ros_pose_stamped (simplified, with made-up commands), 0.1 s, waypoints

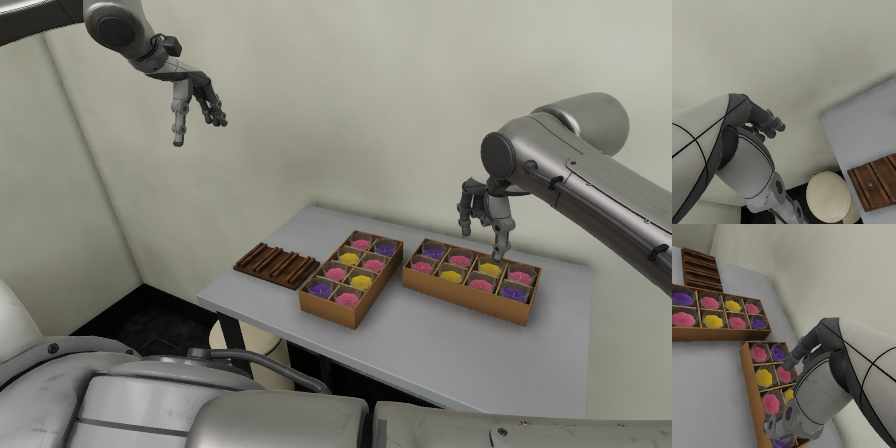R 571 -396 980, 1 0 -100, 81 59 1, 39, tips 12 13 134, 16 89 136, 7 47 80, -11 44 71. L 630 133 1114, 0 0 -100, -100 0 0, 104, tips 9 10 133, 25 -112 135, 6 -113 135, -11 -113 131. Base. Camera 13 -375 1339, 80 31 -52, 33 -94 -6
right_pose: {position: {x: 0.5715, y: -0.3959, z: 0.9799}, orientation: {x: 0.452, y: 0.892, z: 0.000, w: 0.005}}
right_gripper: {position: 0.0394}
right_thumb: {thumb_x: 0.0123, thumb_y: 0.0125, thumb_z: 0.1342}
right_index: {index_x: 0.0161, index_y: 0.0890, index_z: 0.1357}
right_middle: {middle_x: 0.0071, middle_y: 0.0472, middle_z: 0.0801}
right_ring: {ring_x: -0.0106, ring_y: 0.0436, ring_z: 0.0711}
left_pose: {position: {x: 0.6303, y: 0.1329, z: 1.1144}, orientation: {x: 0.707, y: -0.707, z: -0.001, w: 0.000}}
left_gripper: {position: 0.1037}
left_thumb: {thumb_x: 0.0088, thumb_y: 0.0099, thumb_z: 0.1331}
left_index: {index_x: 0.0249, index_y: -0.1125, index_z: 0.1348}
left_middle: {middle_x: 0.0065, middle_y: -0.1126, middle_z: 0.1353}
left_ring: {ring_x: -0.0114, ring_y: -0.1132, ring_z: 0.1313}
base: {forward: 0.0000, left: 0.0000, turn_left: 0.000}

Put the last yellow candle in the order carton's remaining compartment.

right_pose: {position: {x: 0.5684, y: -0.3981, z: 0.9826}, orientation: {x: 0.452, y: 0.892, z: -0.001, w: -0.001}}
right_gripper: {position: 0.0391}
right_thumb: {thumb_x: 0.0117, thumb_y: 0.0117, thumb_z: 0.1342}
right_index: {index_x: 0.0161, index_y: 0.0892, index_z: 0.1357}
right_middle: {middle_x: 0.0071, middle_y: 0.0472, middle_z: 0.0804}
right_ring: {ring_x: -0.0106, ring_y: 0.0436, ring_z: 0.0712}
left_pose: {position: {x: 0.6307, y: 0.1335, z: 1.1142}, orientation: {x: 0.707, y: -0.707, z: -0.001, w: 0.000}}
base: {forward: -0.0001, left: 0.0001, turn_left: 0.000}
